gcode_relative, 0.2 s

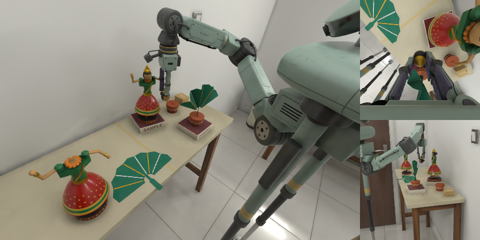R 563 283 1048, 0 -1 -100, 99 -17 0, 27. Base. Camera -19 547 1377, 68 -41 -60, -44 -89 11

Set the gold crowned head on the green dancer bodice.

G91 G1 X-30.4 Y44.3 Z6.9 A-0.1 B0.3 C0.7 S20.4
